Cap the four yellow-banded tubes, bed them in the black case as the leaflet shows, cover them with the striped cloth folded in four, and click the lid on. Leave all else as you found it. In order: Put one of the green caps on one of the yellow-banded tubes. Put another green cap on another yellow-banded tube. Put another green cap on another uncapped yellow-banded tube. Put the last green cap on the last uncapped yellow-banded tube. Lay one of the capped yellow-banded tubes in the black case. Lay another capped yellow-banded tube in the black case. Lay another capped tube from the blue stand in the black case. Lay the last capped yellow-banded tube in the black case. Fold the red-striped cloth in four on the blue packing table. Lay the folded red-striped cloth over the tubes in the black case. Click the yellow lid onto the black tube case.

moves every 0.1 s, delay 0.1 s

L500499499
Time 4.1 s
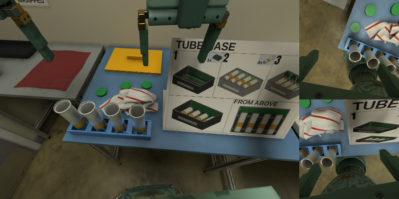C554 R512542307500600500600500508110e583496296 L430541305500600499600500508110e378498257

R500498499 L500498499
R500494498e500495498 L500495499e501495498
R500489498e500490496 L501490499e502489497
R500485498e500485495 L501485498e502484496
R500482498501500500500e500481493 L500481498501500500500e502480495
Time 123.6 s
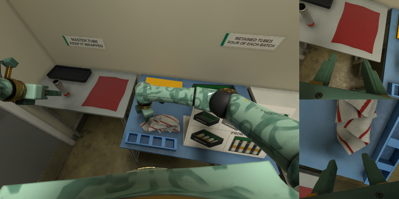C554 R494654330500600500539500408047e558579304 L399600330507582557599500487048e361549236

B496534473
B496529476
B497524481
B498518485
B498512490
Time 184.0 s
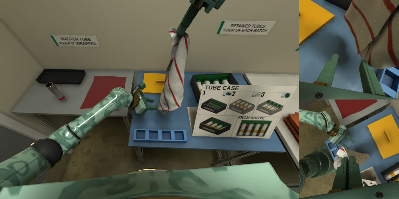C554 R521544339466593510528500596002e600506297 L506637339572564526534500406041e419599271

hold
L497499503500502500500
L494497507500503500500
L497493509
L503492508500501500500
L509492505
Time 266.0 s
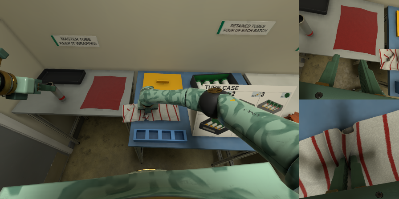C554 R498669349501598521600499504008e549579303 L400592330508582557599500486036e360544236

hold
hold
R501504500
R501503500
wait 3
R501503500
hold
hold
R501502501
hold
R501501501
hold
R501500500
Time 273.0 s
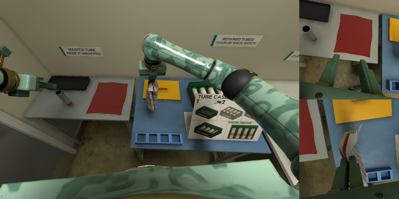C554 R503613358500598520600499504004e564566311 L399593333508582557599500486036e361548238

hold
hold
hold
B501497500
B502486501
B505471502
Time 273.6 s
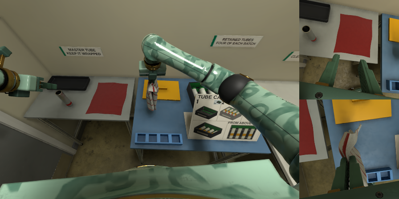C554 R503613359501598521600498504004e563570309 L400593333508582557599499486036e361548238

B507459502
B508453502
B508453502
R499499499 B507460502
B504474502
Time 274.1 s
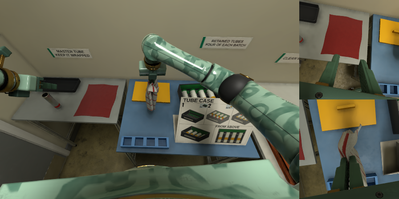C554 R503613358500598521600499504004e559569309 L399593333508582557599500486036e358548237

B502488501
B504493500
B509491500
B514485501
B518479501
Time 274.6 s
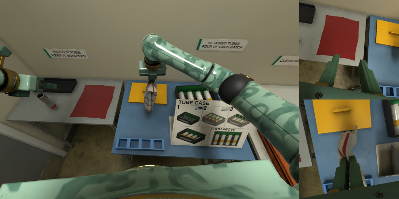C554 R503613359501598521600498504004e564569309 L400593333508582557599499486036e362548238

B522475501
B525472501
B527470501
B527470501
B526471502
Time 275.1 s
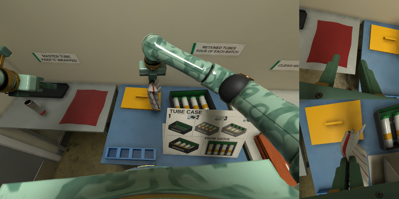C554 R503613359501598521600499504004e562569308 L399593333508582557599500486036e360548236

B524473502
B520477501
B516482500
B511487500
B506493500
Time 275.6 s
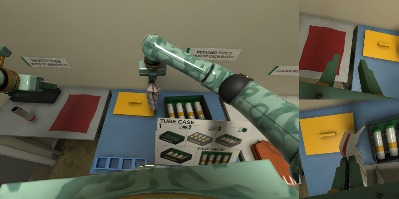C554 R503613358500598521600499504004e562569308 L399593333508582557599500486036e360548237

hold
hold
hold
hold
hold
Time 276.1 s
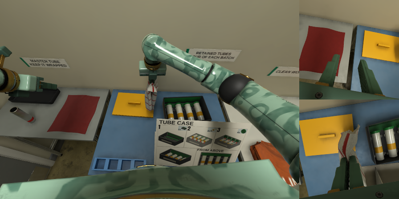C554 R503613359501598521600499504004e563569310 L399593333508582557599500486036e361548238

hold
hold
hold
R502508496
R504518493500499501500
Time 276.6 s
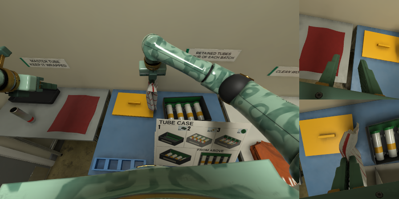C554 R503613359501598521600499504004e563569309 L399593333508582557599500486036e361548238

R507529489500498501500
R508534486
R507530487500499501500
R504521491500499501500
R503511496
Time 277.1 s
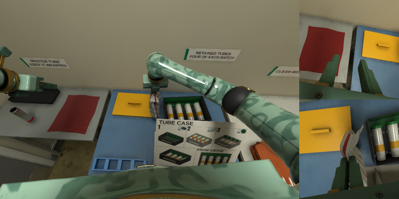C554 R506627353499598521600500506004e568578304 L399593333508582557599500486036e361548238

hold
hold
hold
hold
hold
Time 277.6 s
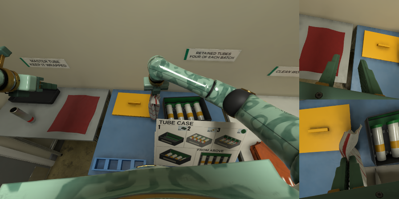C554 R507630352499598520600500506004e569579303 L399593333508582557599500486036e361548238

hold
hold
hold
hold
R510502500500500502500
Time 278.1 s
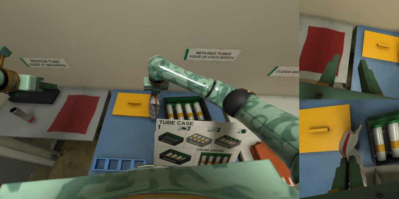C554 R507630352499598520600500506004e569579303 L399593333508582557599500486036e361548238

R521504501500500504500
R529505502500500505500
R532505503500500506500
R533506503500500507500
R532506503500500507500
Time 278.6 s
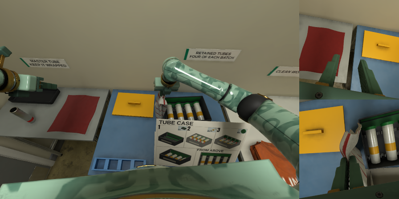C554 R519632353491597520599508507004e579581299 L399593333508582557599500486036e361548238

R532506502500500507500
R532507502499500507500
R532508503499500509500
R531509503500500510500
R530511502500500511500
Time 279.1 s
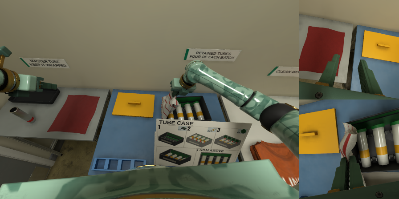C554 R536636354477595519597522507004e595581291 L399593333508582557599500486036e361548238

R530513502500500510500
R529516503499500509500
R527518503499500507500
R524521502
R524524501501501501500
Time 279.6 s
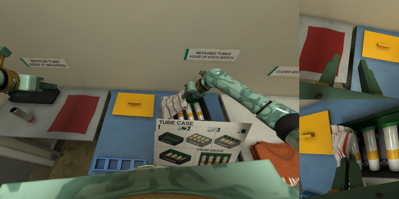C554 R550644355462591518592537507003e603582283 L399593333508582557599500486036e361548238

R524525501
R525525501
R524524502
R525524502
R525523502
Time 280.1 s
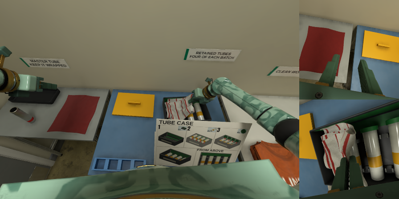C554 R563657356461590518592538506003e603585280 L399593333508582557599500486036e361548238

R525523501
R525523502
R525523502
R523520502
R518516501
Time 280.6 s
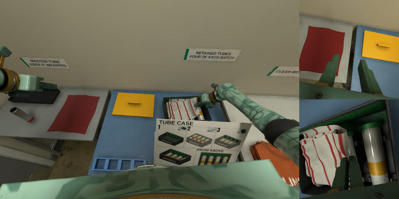C554 R576670357461590518592538507004e598588282 L399593333508582557599500486036e361548238

R511509500
R504503500
hold
R500500500500500499500
hold
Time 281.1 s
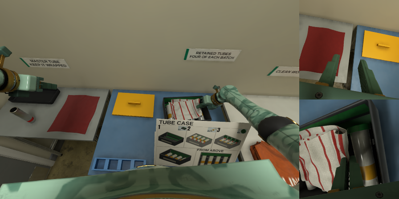C554 R580673357461590518592538507004e595588284 L399593333508582557599500486036e361548238

R500499500
hold
hold
R501500495
R501500491
R501500489
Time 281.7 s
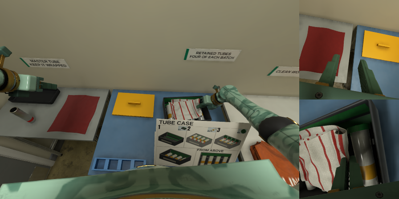C554 R580673356462591518592537507004e596588283 L399593333508582557599500486036e361548238

R501499490
hold
hold
hold
R500500499500500500518
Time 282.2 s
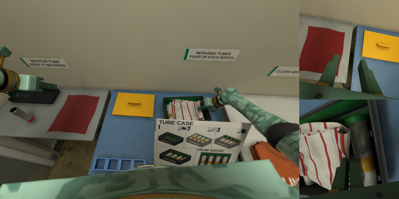C554 R580673353462591518593537507004e599589279 L399593333508582557599500486036e361548238

hold
hold
hold
hold
hold
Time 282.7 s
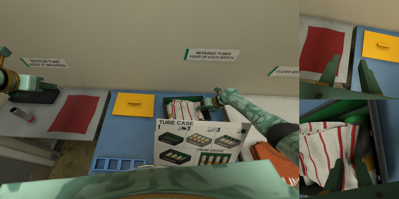C554 R580673353462591518593537507022e599589279 L399593333508582557599500486036e361548238

R500498500
R504492501
R509485501
R512480501
R512477500
R512472500
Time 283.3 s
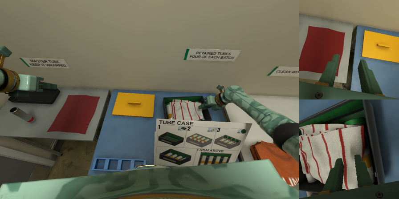C554 R583668353462591518593537507022e603587278 L399593333508582557599500486036e361548238

R510465500
R502457498499500498500
R492452494497499494500
R480455488494498489500
R470461484491497484500
